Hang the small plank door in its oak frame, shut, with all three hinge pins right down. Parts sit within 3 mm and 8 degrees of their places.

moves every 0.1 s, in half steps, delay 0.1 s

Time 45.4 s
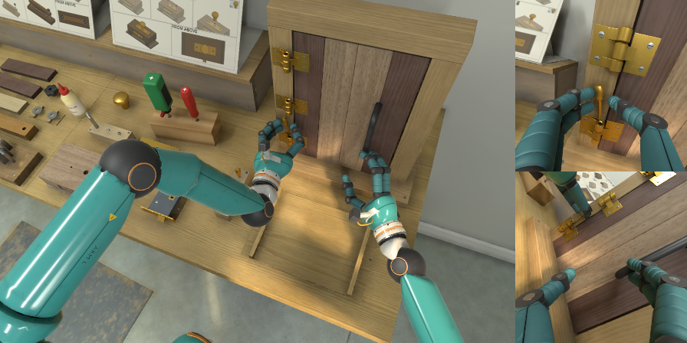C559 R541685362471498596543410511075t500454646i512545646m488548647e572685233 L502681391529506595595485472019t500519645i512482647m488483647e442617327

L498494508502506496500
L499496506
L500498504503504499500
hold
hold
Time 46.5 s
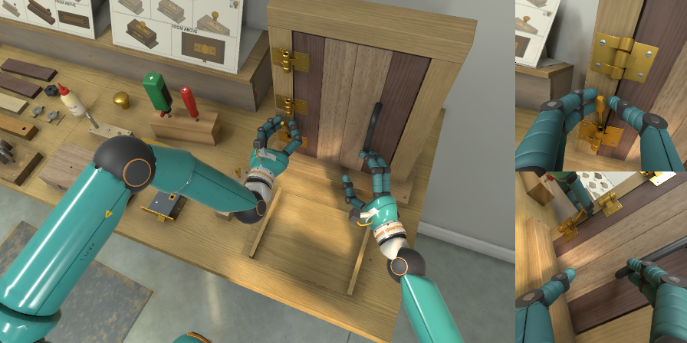C559 R541685362471498596543410511075t500454646i512545646m488548647e572685233 L502680392535503594592483466014t500518645i512487647m488487647e440616328

Li500505500m500505500
Li500505500m500505500
Li500505500m500505500
Lt500498499i500502499m500502499
Lt500496499i500501498m500502498
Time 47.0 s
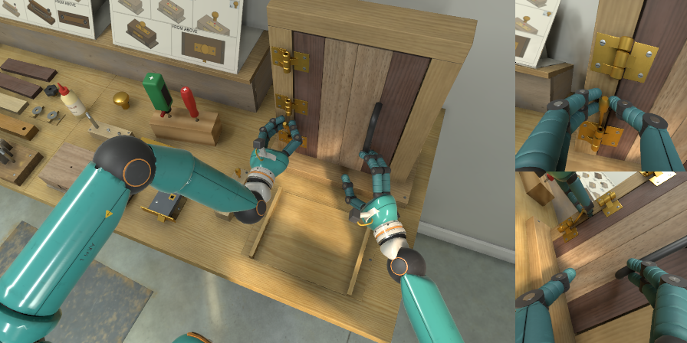C559 R541685362471498596543410511075t500454646i512545646m488548647e572685233 L502680392535503594592483466008t500518645i512493647m488492647e440616328

hold
hold
L500502504
hold
Ri500535494
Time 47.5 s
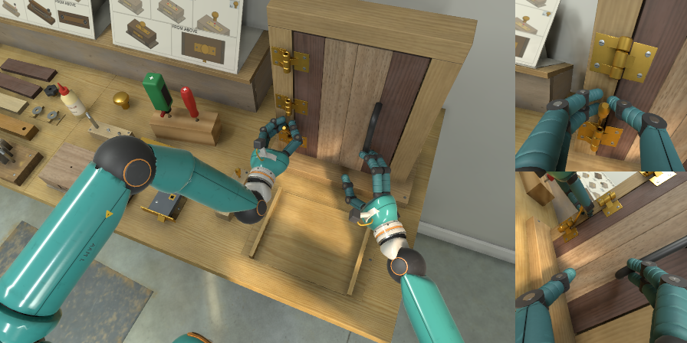C559 R541685362471498596543410511075t500454646i512545646m488548647e572685233 L502680392535503594592483466005t500517645i512494645m488495645e440616328

R501502503500500500500 L501502503
hold
hold
hold
Ri500537493
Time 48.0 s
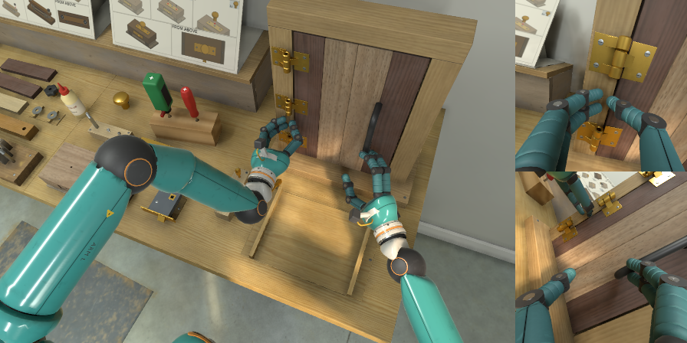C559 R541685362471497596542410510074t500454646i512544647m488547648e572686233 L502680392535503593592483466004t500516645i512494645m488494645e440616328

Rm500460490
hold
hold
hold
hold
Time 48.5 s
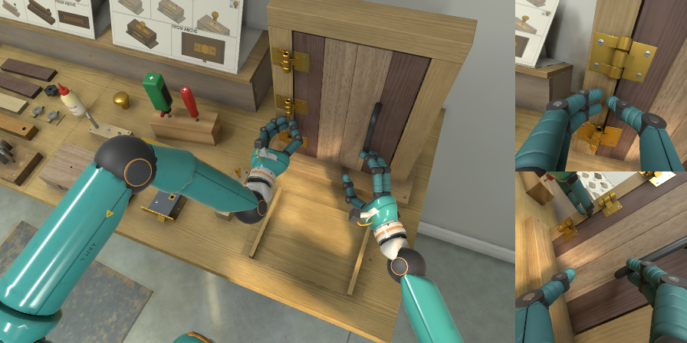C559 R541685362471498596542410511074t500454646i512544647m488547648e572685233 L502680392535503594592483466005t500516645i512494645m488494645e440616328

hold
hold
Rm500461490
Ri500538492
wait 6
Ri500538492m500462491
hold
hold
hold
hold
Ri500539492
hold
hold
hold
L490498484
Rm500463491 L481494462t500500499i500496501m500496501
L469496437499494502500t500504501i500489502m500489502
L455504424497488505500t500507501i500486501m500486501
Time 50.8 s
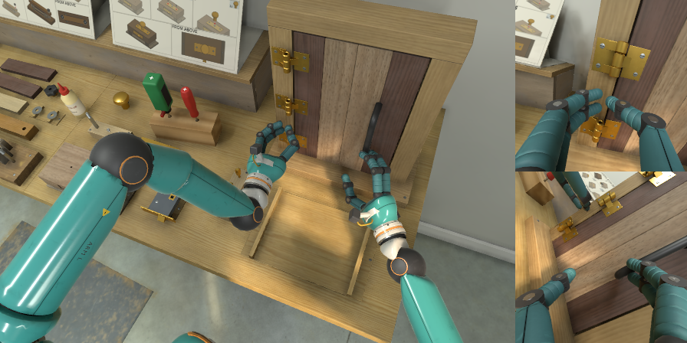C559 R541685362471498596543410511074t500454646i512544646m488547647e572686233 L499679387535503594593483466005t500515644i512493645m488493646e440614328

L444516420496482509500i500488501m500488501e513490487
L435526425496476512500m500493500e520502488
L433530428496472512500e521514490
Ri500539491 L434530431496472512500e519522494
L434528431496472512500e520522492
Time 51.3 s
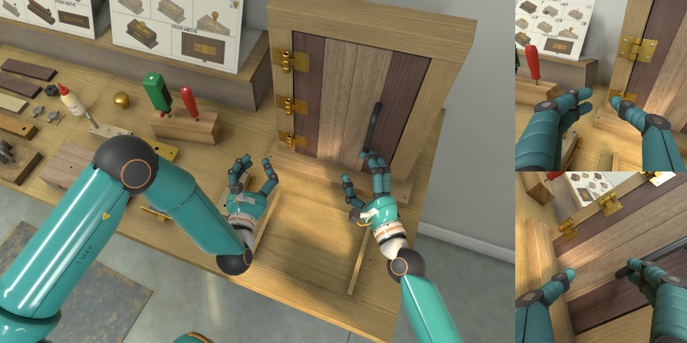C559 R541685362471498596543410511075t500454646i512545646m488548647e572686233 L483684366515509598599491486025t500522645i512480647m488480647e443612325

L434534431495472511500e534522481
L441540444495474511500e538524477
Ri500538492 L451546464497478510500e536530478
L469550491e525536486
L488550514499494502500
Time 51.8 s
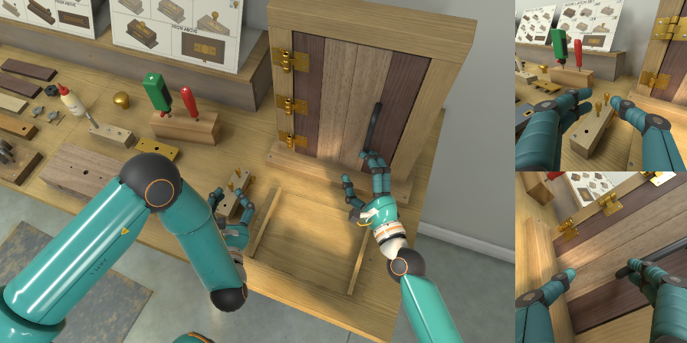C559 R541685362471498596542410511075t500454646i512545646m488548647e572685233 L467694352493513599600500507025t500522645i512479647m488480647e450618321

L497546523
L499536520
Ri500537492 L499520511
hold
hold
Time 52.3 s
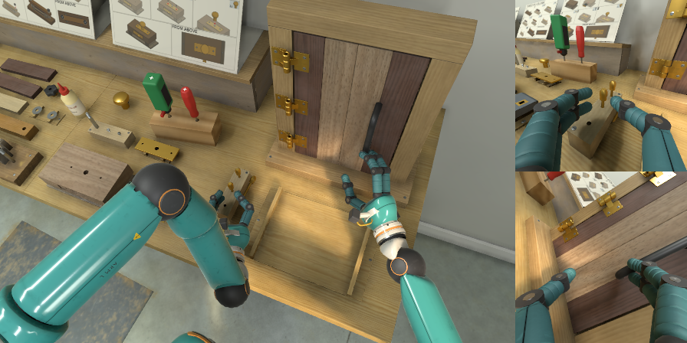C559 R541685362471498596542410511075t500454646i512545646m488548647e571686233 L466703357491513599600500509025t500522645i512479647m488480647e452627322

Rm500461491
Ri500537493
hold
hold
Ri500536493 L500498500
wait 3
L502506510
L501510521
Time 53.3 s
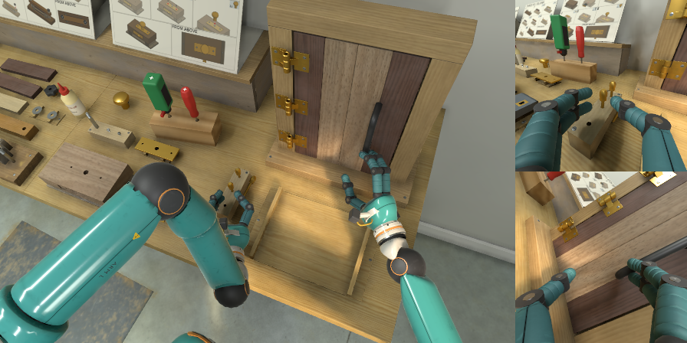C559 R541685362471498596542410511075t500454646i512545646m488548647e571686233 L466703356491513599600500509025t500522645i512479647m488480647e452626322

L501512525
L501510525
Ri500535494 L500508522
L500506518499500497500
L499504511
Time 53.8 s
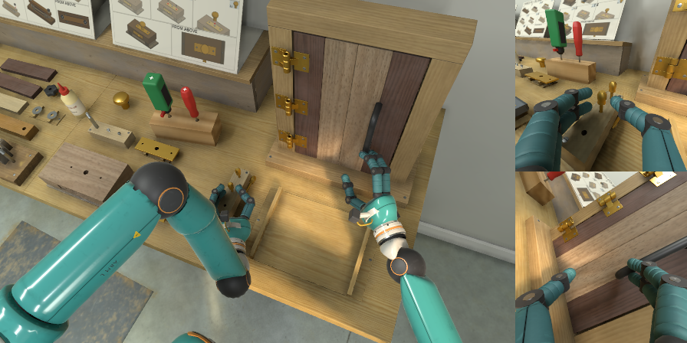C559 R541685362471498596542410511075t500454646i512545646m488548647e571686233 L466705362491513599600500509025t500522645i512479647m488480647e450628323

Rm500461491 L498502504500500500500
hold
Lt500496500i500504500m500504500
Ri500535494 Li500505500m500505500
Lt500496500i500505500m500505500
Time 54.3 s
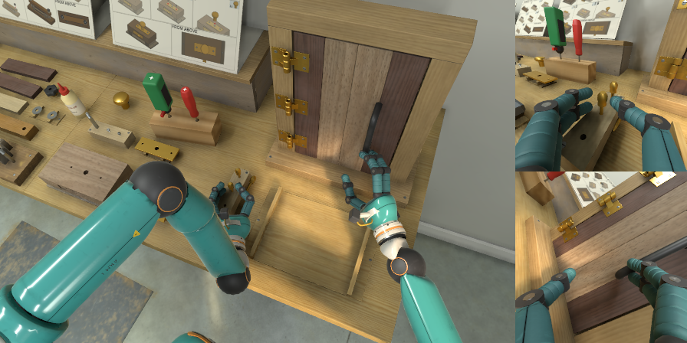C559 R541685362471498596542410511075t500454646i512545646m488548647e571686233 L466706364491513599600499509024t500521645i512480647m488480647e450628324

Rm500460491 Lt500496500i500505500m500505500
Lt500496500i500505500m500505500
Lt500496500i500505500m500505500
Ri500535494 Lt500496500i500505500m500505500
Lt500501500i500501500m500505500
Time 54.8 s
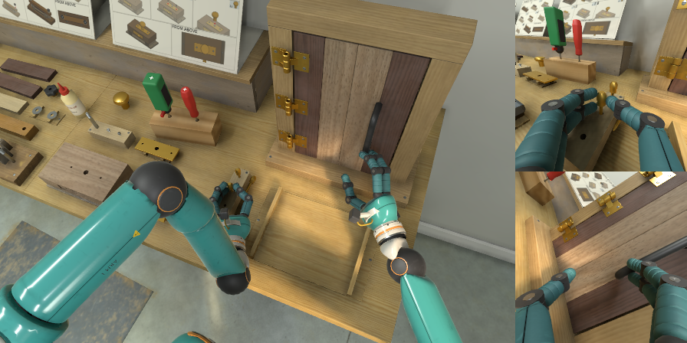C559 R541685362471498596542410511074t500454646i512544646m488547647e571686233 L466706363491513599600499509011t500515646i512487647m488488647e450628323

Lt500499500i500502500m500501500
Lt500496498i500504498m500502498
Lt500494498
Lm500502499
Ri500534494 Li500503499
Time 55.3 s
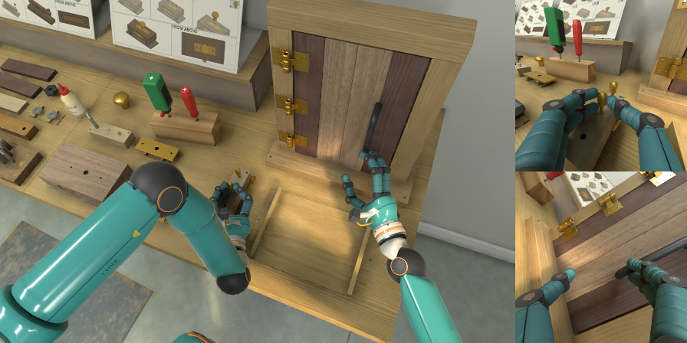C559 R541685362471498596543410511074t500454646i512544646m488547647e571686233 L466706363491513599600499509009t500515646i512488647m488489646e450628323

hold
Lm500503499
Rm500461491 L500498500
L502488501
L502474501i500504499
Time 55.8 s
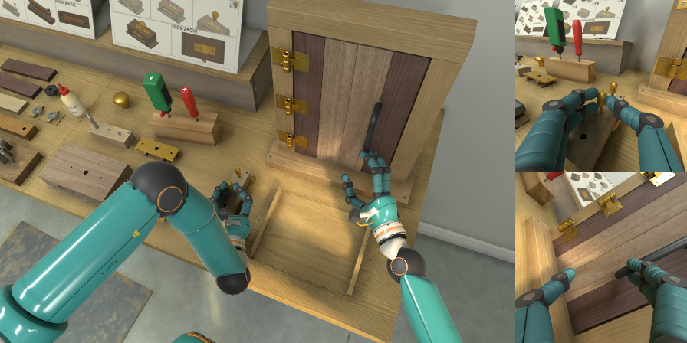C559 R541685362471498596543410511074t500454646i512544646m488547647e571686233 L466705363491513599600499509009t500515645i512488647m488489647e450628323

L500468500
L500464500
L499446502
L504426502
L520416505500506500500i500505498
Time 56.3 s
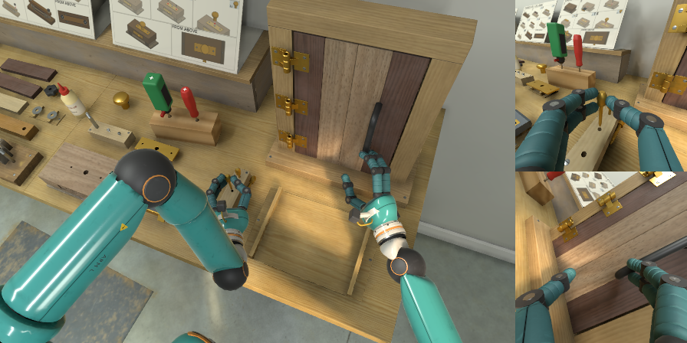C559 R541685362471498596543410511074t500454646i512544646m488547647e571686233 L466693363491513599600499509009t500515645i512488647m488489647e448619323

L542420510501512498500e488424480
L566432515501518498500e497440474
L582446519501522498500t500495498
L589450520502524496500
L590452521502526496500
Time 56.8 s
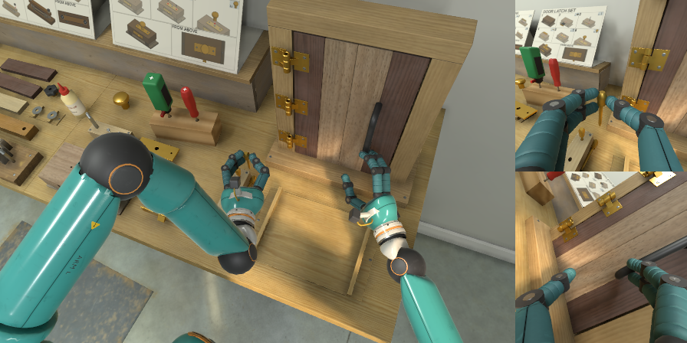C559 R541685362471498596543410511074t500454646i512544646m488547647e571686233 L482675367506513599600498494009t500515645i512488647m488489647e445601318

Ri500534495 L589452522502526496500
L586456525502526496500
L570470539501520498500
L550484552501512498500e499508506
L529498553e503516508
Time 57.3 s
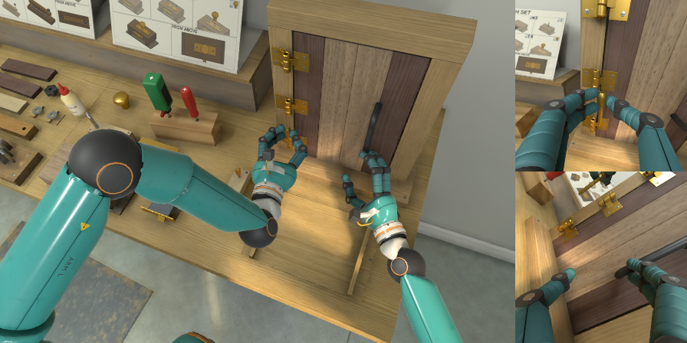C559 R541685362471498596543410511074t500454646i512544646m488547647e571686233 L503664373525511596597496475009t500514645i512488647m488489647e444597317

L518504545
L509504527
hold
Rm500462491
L497500501
Ri500535494 L497504501
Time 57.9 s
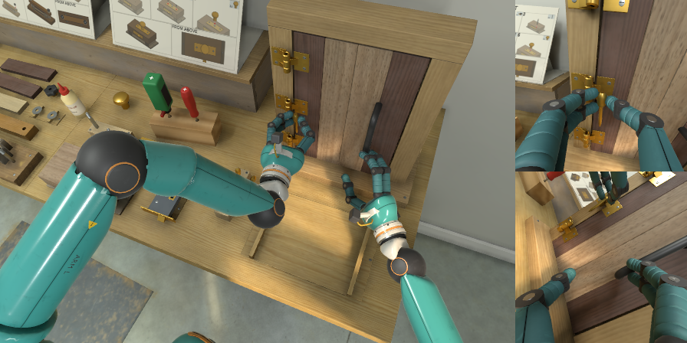C559 R541685362471497596543410511074t500454646i512544646m488547647e572686233 L507664383528510596596496473009t500514645i512488647m488489647e445600318

L496522503501500503500
L495542506504502506500
L493548510504502506500
L491544513503500504500
L490530520
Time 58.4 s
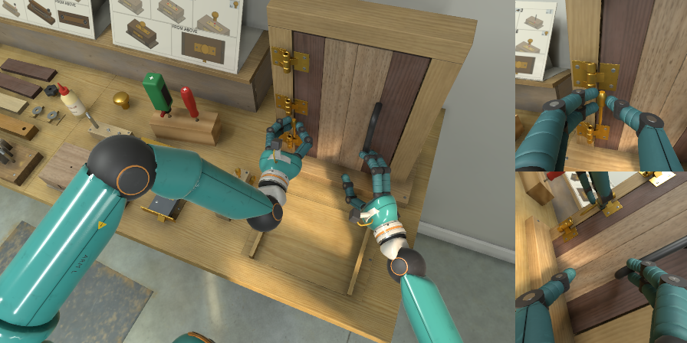C559 R541685362471497596543410511074t500454646i512544646m488547647e572686233 L506671384528510596596499472009t500514645i512488647m488489647e446605320

L490516524502500501500
L490508524
Rm500463491 L492506521
L494504513
hold
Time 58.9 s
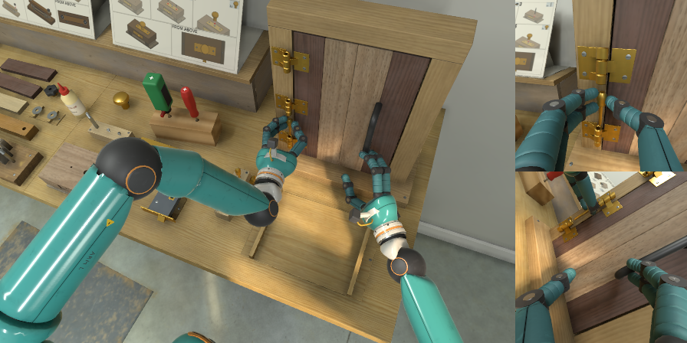C559 R541685362471497596543410511074t500454646i512544646m488547647e572686233 L504676389528509596596500472009t500514645i512488647m488489647e445610323

hold
hold
L502504501
L502508501497500501500
L502512501
Ri500536494 L500514500e508508497
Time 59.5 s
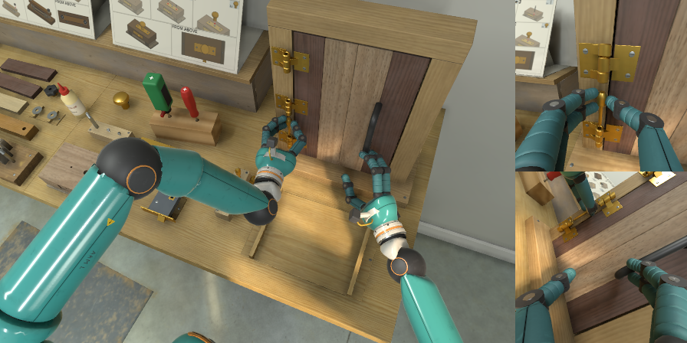C559 R541685362471498596543410511074t500454646i512544646m488547647e572686233 L504677390528509596596500472009t500514645i512488647m488489647e445611323

L500518500
L502520501
L499522502
Ri500536493 L500524500
L500522500
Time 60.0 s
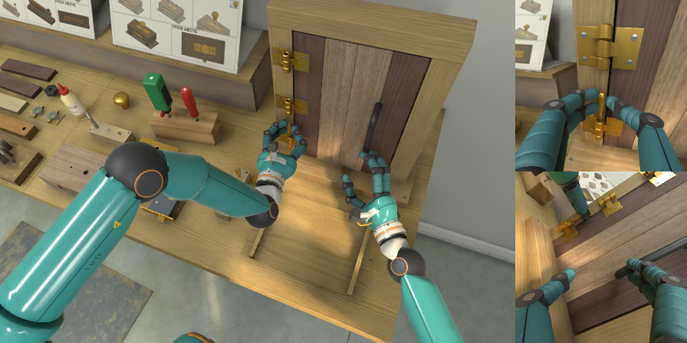C559 R541685362471498596543410511074t500454646i512544646m488547647e572685233 L504682390528510596596500472009t500514645i512488647m488489647e446614323

L500520500
Rm500464491 L500514500
hold
hold
hold
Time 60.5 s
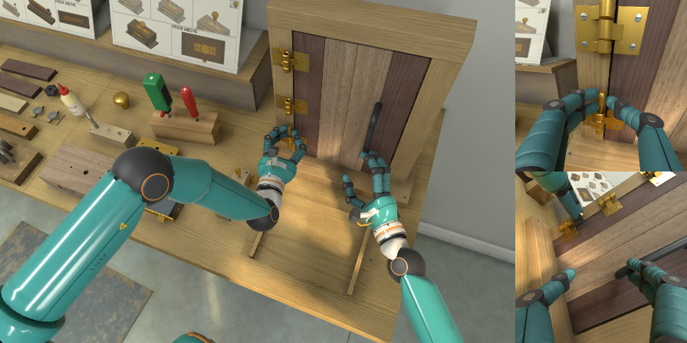C559 R541685362471498596543410511074t500454646i512544646m488547647e572685233 L504686390528510596596500472009t500514645i512488647m488489647e447618324

Lt500498499i500502499m500502499
Lt500500499i500501500m500501500
Lt500502500i500498500m500498500
Lt500503500i500497500m500497500
Lt500504500i500496500m500495500
Lt500506500i500492500m500492500
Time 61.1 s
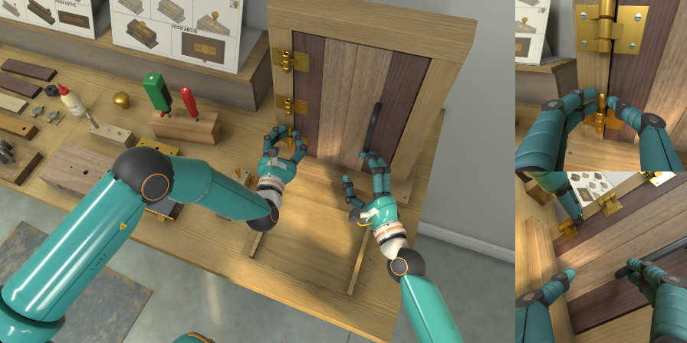C559 R541685362471498596543410511074t500454646i512544646m488547647e572685233 L504686390528510596596500472013t500517645i512486647m488487647e447618324

L499500502t500504500i500494500m500493500
hold
hold
hold
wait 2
L496494482
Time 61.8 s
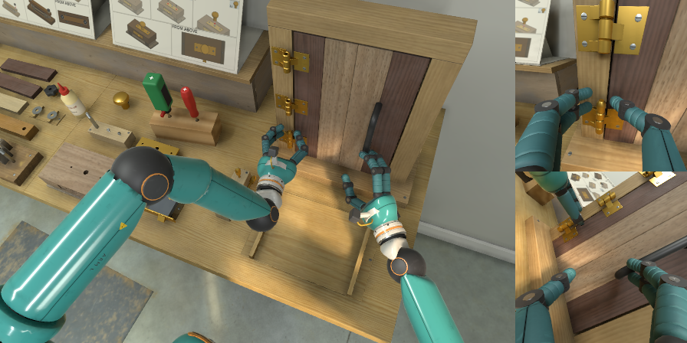C559 R541685362471498596543410511074t500454646i512544646m488547647e572685233 L504686390528510596596500472025t500522645i512480647m488480647e447618324

L486490462500498500500
Ri500536493 L469492442498494499500
L451500428498488499500e508476484
L433508433500478500500
L421518443500472500500
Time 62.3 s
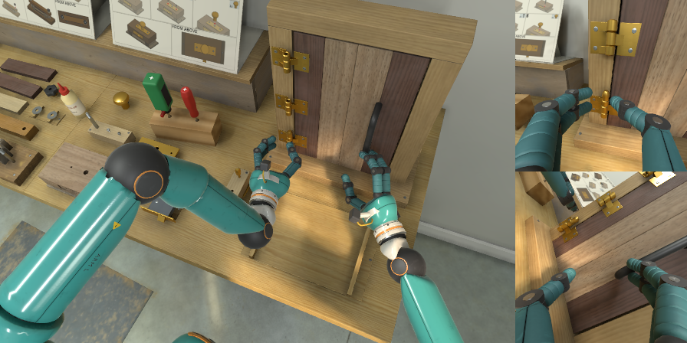C559 R541685362471498596543410511074t500454646i512544646m488547647e572686233 L499685380525511596597500475025t500522645i512480647m488480647e448612322

L417526447497468501500
L417526452497468501500
L427534463500472500500
L439542478500478500500
L464550500500486500500
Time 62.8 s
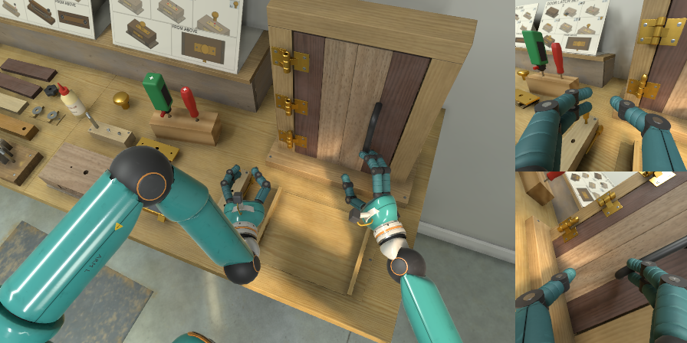C559 R541685362471498596543410511074t500454646i512544646m488547647e571686233 L476691364498512599600500502025t500522645i512479647m488480647e448616323

Ri500536493 L484548519
L495542524500498500500
L499534520
L501520512
L500508504
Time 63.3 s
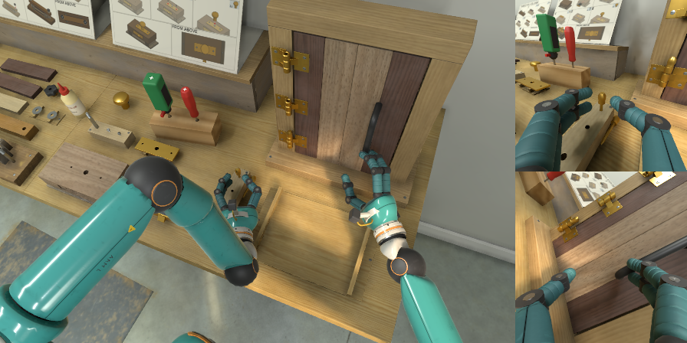C559 R541685362471498596543410511075t500454646i512544646m488547647e571686233 L470701367492512599600500508025t500522645i512479647m488480647e448627325

hold
hold
L500504509498500499500
L500508518
L498510521
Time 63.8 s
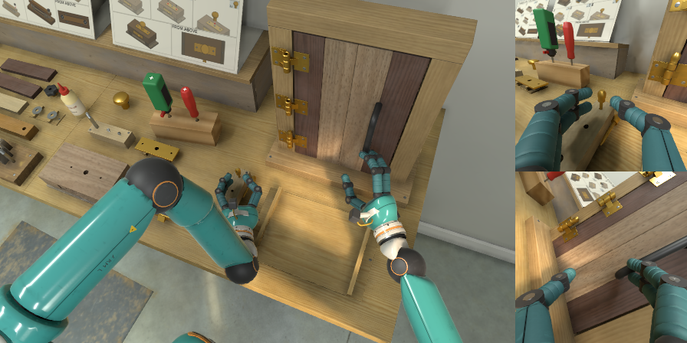C559 R541685362471498596543410511075t500454646i512544646m488547647e571686233 L470704369492513599600500508025t500522645i512479647m488480647e448628325

L499510520
L498508517
L499506515
L499504511
hold
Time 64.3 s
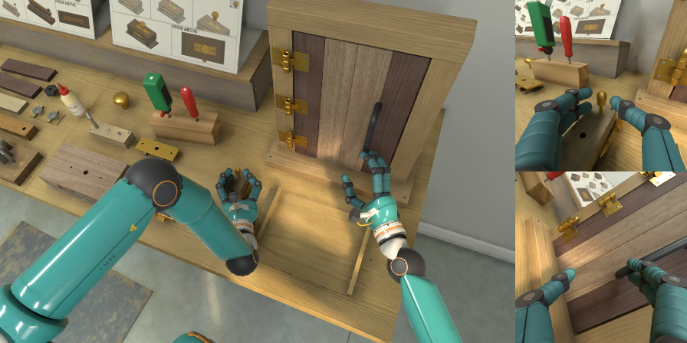C559 R541685362471498596543410511075t500454646i512544646m488547647e571686233 L470706374492513599600500508025t500522645i512479647m488480647e447630326

hold
Lt500496500i500505499m500504500
Li500506499m500505500
Lt500495500i500506500m500505500
Lt500495500i500505500m500505500
Lt500496500i500505500m500505500
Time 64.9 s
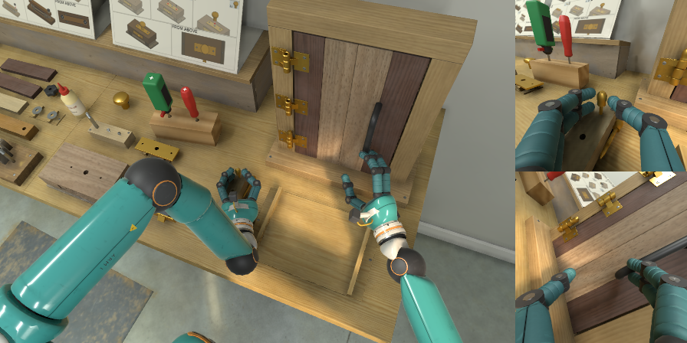C559 R541685362471498596543410511075t500454646i512544646m488547647e571686233 L470706374492513599600500508016t500517645i512485647m488484647e446630327

Lt500496500i500505500m500505500
Lt500501500i500501500m500505500
L500500500t500501500m500505500
Lm500506500
Lt500495499i500504499m500501499
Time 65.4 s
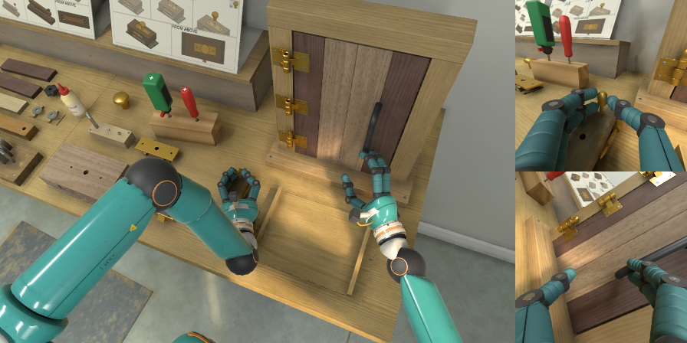C559 R541685362471498596543410511075t500454646i512544646m488547647e571686233 L470706374492513599600500508011t500517646i512487647m488490647e446630327

Lt500494498i500504499m500501499
Lt500494498
Lm500502499
Lt500496499i500504499
hold
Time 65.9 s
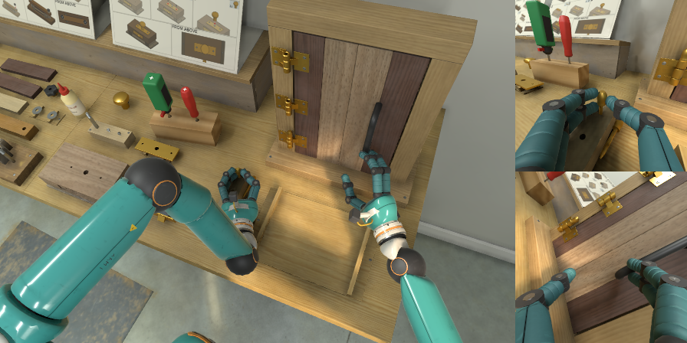C559 R541685362471498596543410511075t500454646i512544646m488547647e571686233 L470706374492513599600500508009t500515645i512488647m488489647e446630327

L500498500
L500486500
L499474502e500472496
L499466502
L500460500
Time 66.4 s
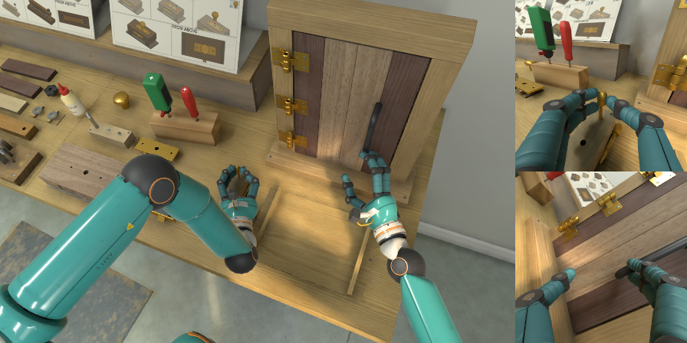C559 R541685362471498596543410511074t500454646i512544646m488547647e571686233 L470702374492513599600500508009t500515646i512488647m488490647e446627326

L500442500
L504418500
L516404499501504498500
L532402498501510498500
L548406497501516498500
